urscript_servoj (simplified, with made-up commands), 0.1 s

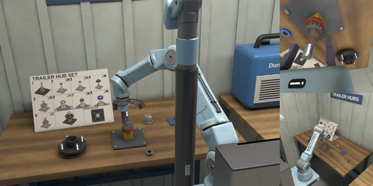R joints -12 43 29 86 -42 67 -45, 556 286 127, 0 -1 -100, -96 27 0, 72. Torso joints 501. Base. Camera -688 385 791, 91 -13 -39, -16 -99 -4
servoj([-0.2155, 0.7475, 0.5065, 1.5091, -0.7290, 1.1669, -0.7845])
rq_move(1)
set_torso([0.501])
set_base([0.000, 0.000, 0.0000])

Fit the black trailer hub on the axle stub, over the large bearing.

servoj([-0.2981, 0.7652, 0.5003, 1.4416, -0.7382, 1.2238, -0.7542])
set_base([0.000, 0.000, 0.0001])
